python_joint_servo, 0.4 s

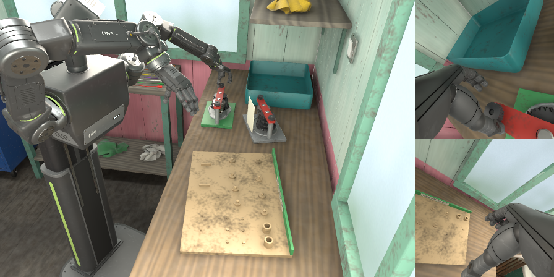R joints 153 17 -113 109 110 -69 83, 424 8 416, 0 0 -100, 100 0 0, 81, tips 13 -10 103, 18 89 104, 3 90 105, -11 90 102, -24 88 86. L joints 55 119 -89 94 65 -39 72, 220 733 125, 0 0 -100, -30 -95 0, 64, tips 13 0 105, 20 -77 106, 5 -77 105, -8 -34 56, -18 -33 50. Torso joints 751. Base. Camera 878 -688 883, -38 72 -57, 88 47 0
right.servo_j([2.663, 0.304, -1.980, 1.899, 1.914, -1.202, 1.442])
right.gripper.move(0.081)
right.move_thumb(0.013, -0.010, 0.103)
right.move_index(0.018, 0.089, 0.104)
right.move_middle(0.003, 0.090, 0.105)
right.move_ring(-0.011, 0.090, 0.102)
right.move_little(-0.024, 0.088, 0.086)
left.servo_j([0.963, 2.080, -1.552, 1.644, 1.130, -0.676, 1.249])
left.gripper.move(0.064)
left.move_thumb(0.013, 0.000, 0.105)
left.move_index(0.020, -0.077, 0.106)
left.move_middle(0.005, -0.077, 0.105)
left.move_ring(-0.008, -0.034, 0.056)
left.move_little(-0.018, -0.033, 0.050)
torso.move(0.751)
base.move(0.000, 0.000, 0.000)

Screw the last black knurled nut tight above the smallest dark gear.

right.servo_j([2.663, 0.303, -1.980, 1.898, 1.915, -1.203, 1.441])
left.servo_j([0.974, 2.051, -1.508, 1.704, 1.045, -0.947, 1.593])
left.gripper.move(0.043)
left.move_thumb(0.012, -0.008, 0.105)
left.move_index(0.020, -0.064, 0.106)
left.move_middle(0.005, -0.065, 0.105)
left.move_little(-0.018, -0.033, 0.049)
